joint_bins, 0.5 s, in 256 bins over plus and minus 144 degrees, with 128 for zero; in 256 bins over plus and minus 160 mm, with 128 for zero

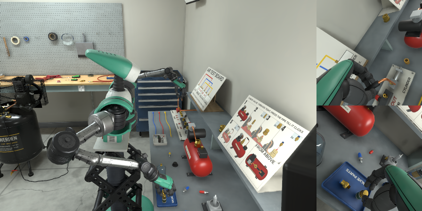R joints 87 126 -121 142 -135 30 -153, 262 -365 57, 0 0 -100, 99 11 0, 18, tips 16 31 123, 23 64 125, 6 65 124, -10 40 64, -22 39 58. L joints 84 91 -64 113 101 -68 -7, 443 351 302, 1 0 -100, -87 50 -1, 8, tips 15 -35 124, 23 -58 125, 6 -58 125, -10 -43 56, -22 -42 51. Torso joints 299. Base. Camera 184 -1119 818, 6 93 -37, 100 -6 0

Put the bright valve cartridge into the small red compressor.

126 127 128 127 125 126 131 68 128 125 129 128 130 128 128 129 129 128 128 130 128 128 128 128 128 128 128 128 128 128 0 128 128 128 128 128 128 128 128 128 128 128 128 128 128 128 128 128 128 128
